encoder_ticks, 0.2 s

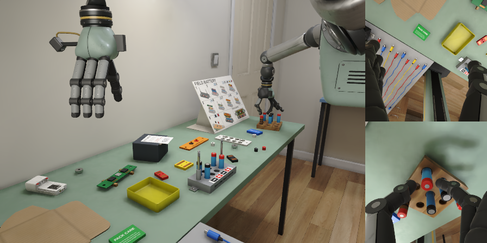R joints 103 80 -129 63 -67 14 -145, 391 -716 74, 0 -1 -100, -77 -64 1, 28, tips 0 -24 145, 23 101 131, 0 22 146, -23 101 131. L joints 142 48 -142 97 -78 31 -123, 521 398 325, 0 0 -100, 35 -94 0, 126, tips 0 76 145, 23 -74 147, 0 -74 147, -23 -74 147. Torso joints 749. Base. Camera 129 783 428, 46 -85 -27, -88 -47 -1
3219,2954,575,2760,1289,2202,398,28,0,-24,145,23,101,131,0,22,146,-23,101,131,3664,2599,431,3146,1163,2395,644,126,0,76,145,23,-74,147,0,-74,147,-23,-74,147,749,0,0,2048

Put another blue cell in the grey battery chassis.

3218,2954,575,2759,1291,2202,398,26,0,-22,145,23,102,129,0,20,146,-23,103,129,3664,2599,431,3146,1163,2395,644,126,0,76,145,23,-74,147,0,-74,147,-23,-74,147,749,0,0,2048
